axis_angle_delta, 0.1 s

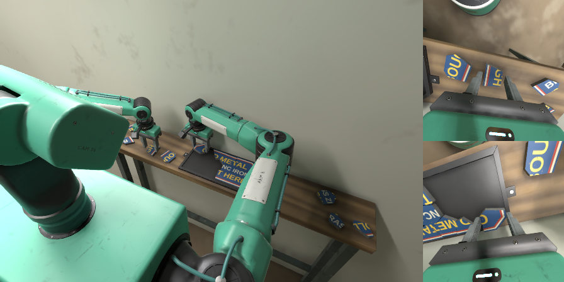R 646 89 43, 7 -1 -100, 10 100 0, 59. L 554 294 34, 0 0 -100, -3 100 0, 51. Base. Camera -25 -283 780, 67 32 -68, 43 -90 0

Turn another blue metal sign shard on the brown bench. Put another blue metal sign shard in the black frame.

right position: -0.1 0.0 -0.6; rotation: -0.78 -0.62 0.00 0.7; gripper: 5.3
left position: 0.0 0.1 -0.7; rotation: -0.12 0.11 -0.99 0.5
base: 0.0 0.0 0.0
